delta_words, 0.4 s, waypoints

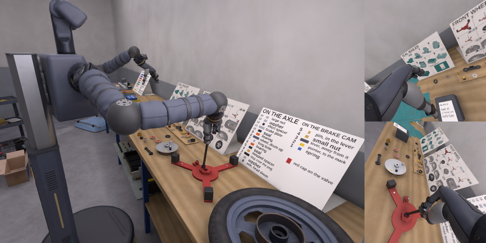R 113 355 756, 0 100 0, 7 0 100, 0, tips 15 39 124, 23 47 125, 6 54 126, -10 43 56, -22 42 51. L -215 204 1370, 0 100 0, -75 0 -67, 96, tips 15 12 123, 21 -106 124, 4 -106 125, -13 -107 122, -28 -104 102. Base. Camera 523, 1 34 94, 100 -2 0

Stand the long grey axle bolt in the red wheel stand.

R right 3 down 1 cw 5 open 1t501508497i499498499m500496498r500500500l500500500 L right 0
